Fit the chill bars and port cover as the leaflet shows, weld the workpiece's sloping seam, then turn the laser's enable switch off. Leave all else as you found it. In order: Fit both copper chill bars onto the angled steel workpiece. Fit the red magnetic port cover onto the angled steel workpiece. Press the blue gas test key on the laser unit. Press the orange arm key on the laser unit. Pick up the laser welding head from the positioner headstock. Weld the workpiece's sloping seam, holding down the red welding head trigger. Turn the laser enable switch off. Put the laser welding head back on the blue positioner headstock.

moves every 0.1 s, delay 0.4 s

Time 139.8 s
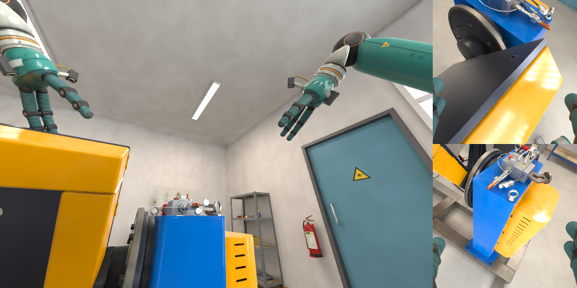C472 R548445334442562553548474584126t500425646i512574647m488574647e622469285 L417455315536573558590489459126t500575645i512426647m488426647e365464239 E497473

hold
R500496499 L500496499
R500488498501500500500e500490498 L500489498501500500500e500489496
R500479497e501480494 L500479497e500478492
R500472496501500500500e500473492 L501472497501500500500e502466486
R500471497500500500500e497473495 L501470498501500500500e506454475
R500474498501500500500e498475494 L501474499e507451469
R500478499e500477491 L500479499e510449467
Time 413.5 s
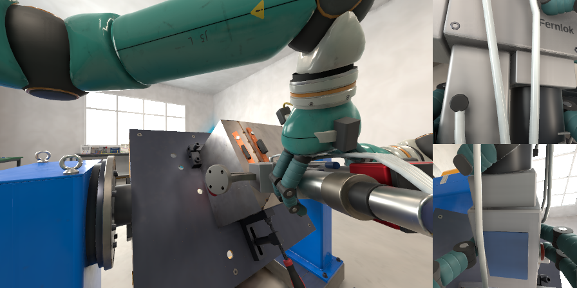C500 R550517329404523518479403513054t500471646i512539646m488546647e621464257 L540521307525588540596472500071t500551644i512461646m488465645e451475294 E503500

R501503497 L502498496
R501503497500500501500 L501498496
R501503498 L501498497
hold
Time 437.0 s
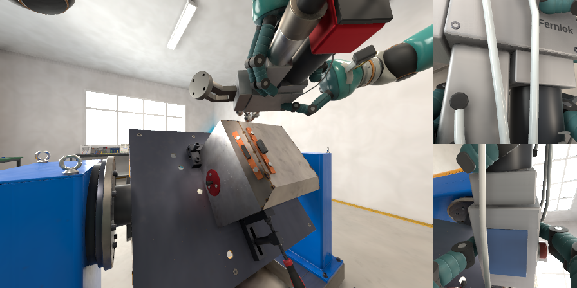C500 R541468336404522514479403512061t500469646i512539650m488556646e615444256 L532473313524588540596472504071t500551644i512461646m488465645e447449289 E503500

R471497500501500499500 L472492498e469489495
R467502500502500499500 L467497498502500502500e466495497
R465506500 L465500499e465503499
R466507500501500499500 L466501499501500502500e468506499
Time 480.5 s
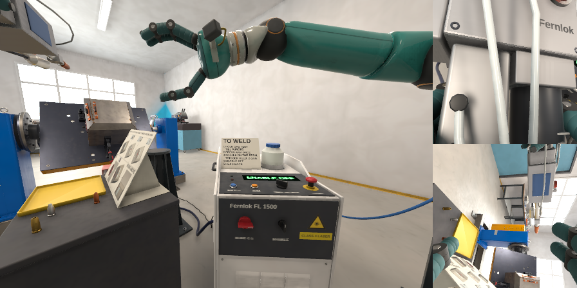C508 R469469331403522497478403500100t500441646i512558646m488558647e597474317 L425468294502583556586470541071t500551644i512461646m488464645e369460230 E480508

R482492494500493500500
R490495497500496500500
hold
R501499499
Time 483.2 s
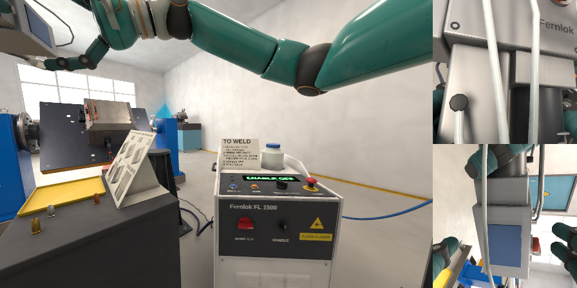C508 R426460318406523473479403490100t500441646i512558646m488558647e552474328 L425468294502583556586470541071t500551644i512461646m488464645e369460229 E480508

hold
hold
Rt500510500i500491500m500498500
Rt500522502i500482501
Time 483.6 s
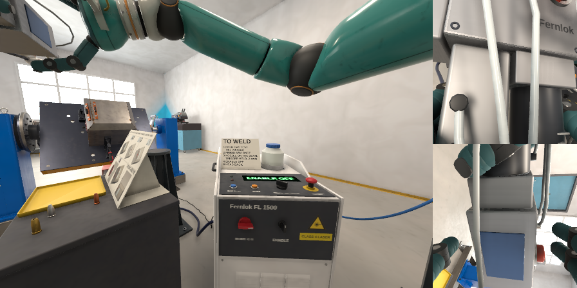C508 R423461317406523473479403490100t500441646i512558646m488558647e548474328 L425468294502583556586470541071t500551644i512461646m488464645e369460229 E480508

Rt500522501i500482501m500498500
Rt500517499i500484500
Rt500510498i500485500
Ri500487500
Rt500505499i500486500
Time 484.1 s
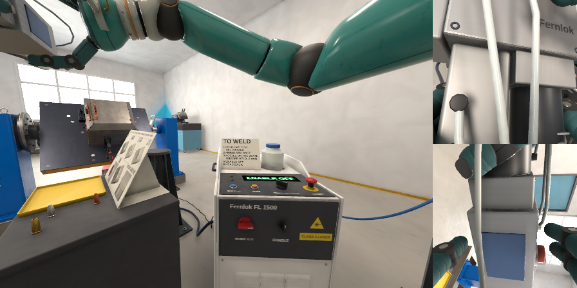C508 R423461317406523473479403490079t500455647i512547647m488557647e548474328 L425468294502583556586470541071t500551644i512461646m488464645e369460229 E480508

Rt500508498i500485499
Rt500511497
Rt500514497
R501499499501500500500t500515497
Rt500516497
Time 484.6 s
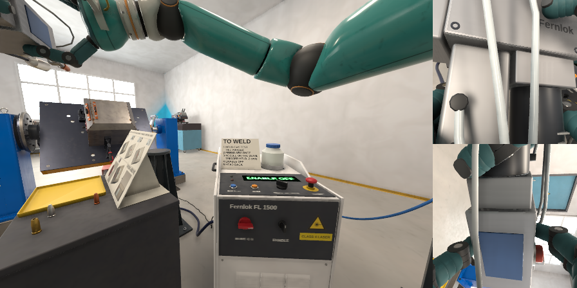C508 R423461317406523473479403490063t500465646i512536648m488556646e548474328 L425468294502583556586470541071t500551644i512461646m488464645e369461229 E480508

hold
hold
hold
hold
R501494498e497501499 L501489497
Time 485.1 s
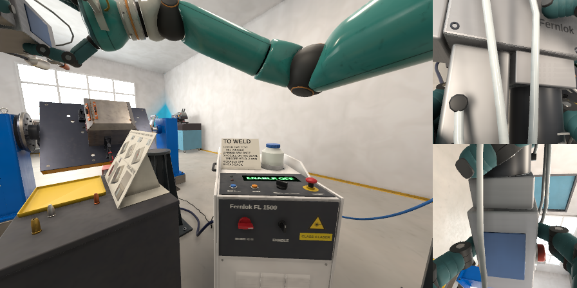C508 R423461317406522473480403490061t500468645i512537649m488556646e548475328 L425468294503583556586469541071t500551644i512461646m488464645e369461229 E480508

R501486498501500500500e493504496 L501481496499500502500e503487503
R501477498e490500493 L501473496500500502500e503478501
R501471498501501500500e489493491 L501467496e504472501
R502467498502501500500e489488490 L502463495499499502500e506469502
R502471498e492485490 L502466495e505470500
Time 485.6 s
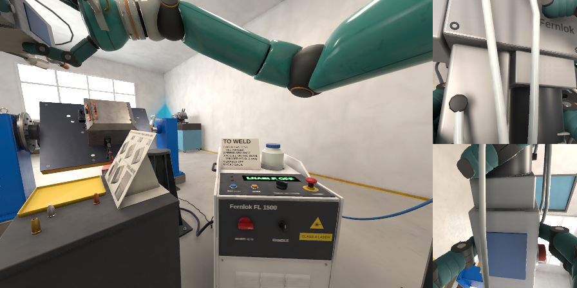C508 R423461316406522473480403490061t500469646i512538649m488556646e548475328 L425468294503583556586469541071t500551644i512461646m488464645e369460229 E480508

R501477498e495484490 L502472496e505473497
R501479499e496484489 L501474497499499502500e505474496
R501478499e495483487 L501473496e505473495
R501479499e495483485 L502473496e506472494
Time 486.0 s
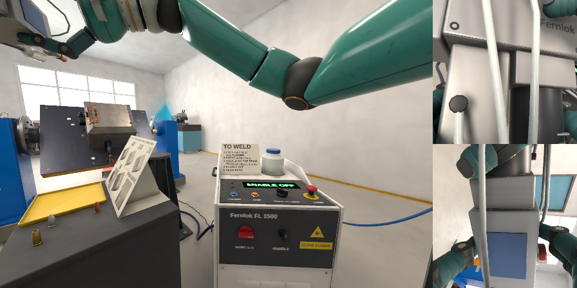C508 R424458315406522474480403488061t500469646i512538649m488556646e543483323 L425465292502581558586469540071t500551644i512461646m488464645e371460227 E480508

R501482500e495484483 L502476497e507473493
R501488501e495487480 L501482498497499501500e507476492
R500497503499501499500e494494480 L500490499496499501500e507483493
R499505504498501499500e494503487 L500498500496499501500e504495498
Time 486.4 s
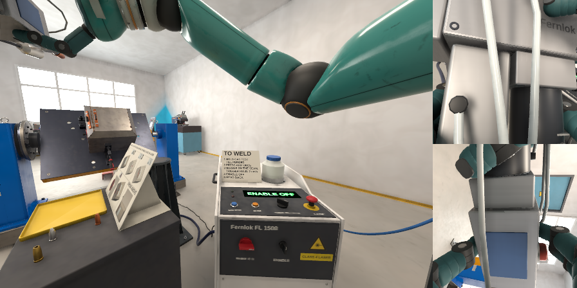C508 R424459313406522474481403487060t500470645i512539649m488556646e542487316 L426467290502581559586469540071t500551644i512461646m488464645e373461222 E480508

R500507502 L500500499496499501500e501500504
Le501500505
R502494499
hold
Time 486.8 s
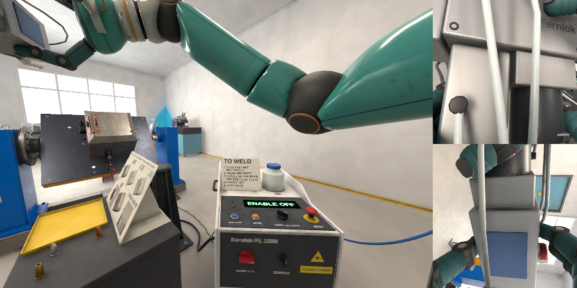C508 R425466312406522474481403488060t500470645i512539649m488556646e539494307 L426473290502581558586469540071t500551644i512461646m488464645e375465216 E480508

hold
hold
hold
L502493496
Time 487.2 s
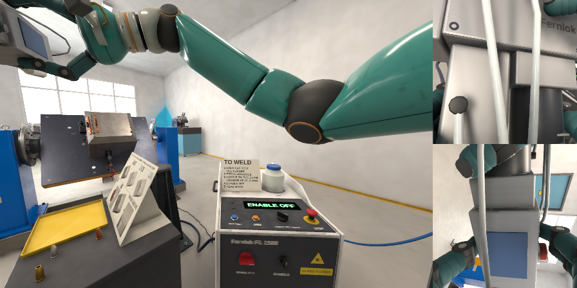C508 R424469313406522474480403490060t500470646i512539649m488556646e539496306 L426476291503582557586469540071t500551644i512461646m488464645e375467216 E480508

hold
hold
hold
hold
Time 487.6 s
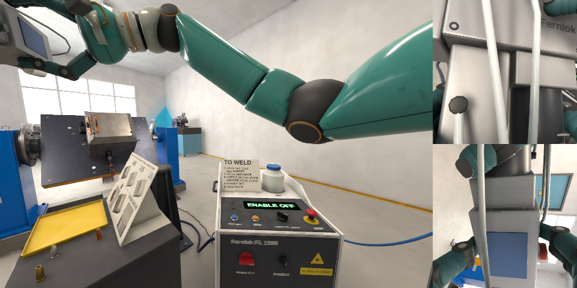C508 R424469313406522474480403489060t500470646i512539649m488556647e539496306 L426476291503582557586469540071t500551644i512461646m488464645e375467216 E480508

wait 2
B501501500
B502503501
B503505502
B504507502
B506509502
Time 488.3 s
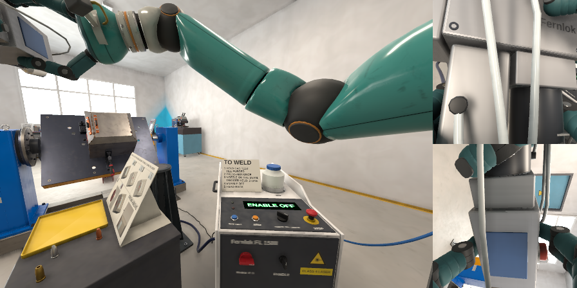C508 R424469313406522474480403489060t500470646i512539649m488556646e539496306 L426476291503582557586469540071t500551644i512461646m488464645e375467217 E480508

L501493496 B507511503
B508513504
B510515504
R500499499500500499500 B511516504
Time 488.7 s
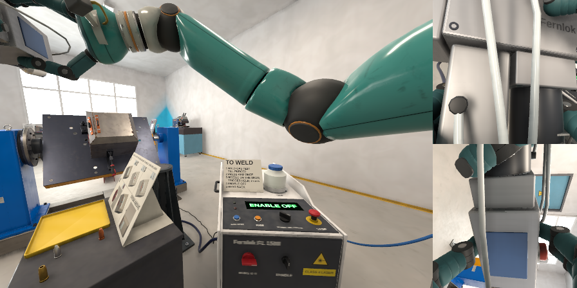C508 R424469313406522474480403489060t500470646i512539649m488556646e538496306 L426476291502582557586469540071t500551644i512461646m488464645e375467217 E480508

B512518505
B513520506
B514522506
B515524506
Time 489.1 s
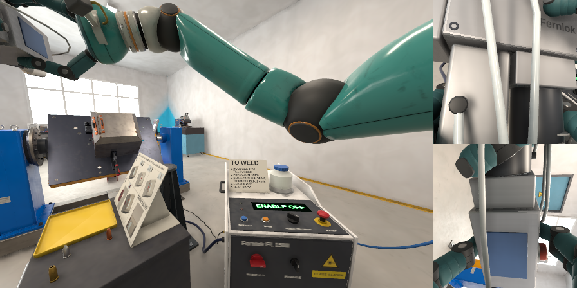C508 R424469313406522474480403489060t500470646i512539649m488556647e538496306 L426475291502582557586469541071t500551644i512461646m488464645e375467217 E480508

B516525507
B517527508
B518528508
R501498499 B520530508
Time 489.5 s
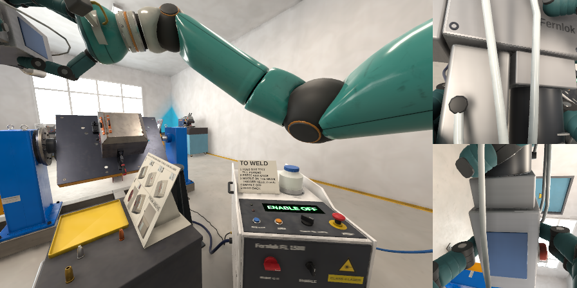C508 R424469313406522474480403490060t500470646i512539649m488556646e538496306 L426475291502582557586469541071t500551644i512461646m488464645e375467217 E480508

B520531509
B521532509
B522533509
B522535509
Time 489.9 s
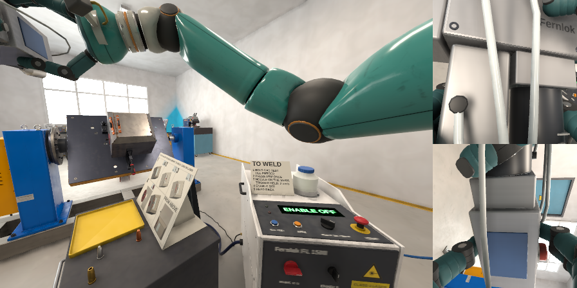C508 R424469313406522474480403490060t500470646i512539649m488556646e538496306 L426475291502582557586469541071t500551644i512461646m488464645e375467217 E480508

B523536510
B523537510
B524537510
B525538511
